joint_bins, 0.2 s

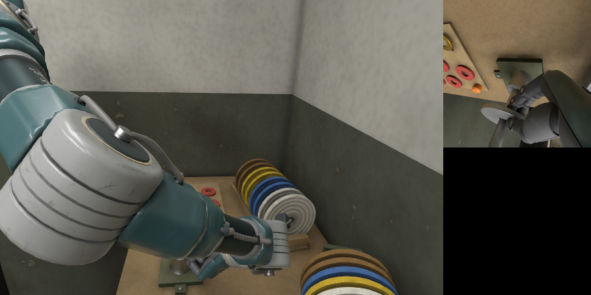R joints 37 70 -74 83 133 -72 58, 349 -247 113, -32 95 1, 0 1 -100, 2, tips 15 38 124, 24 55 126, 7 55 125, -10 43 56, -22 42 51. Torso joints 777. Base. Camera 135 -718 527, 48 80 -36, 86 -50 4

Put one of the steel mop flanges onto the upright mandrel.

127 127 125 132 114 142 134 0 128 128 128 128 128 128 128 128 128 128 128 128 128 128 128 128 128 128 128
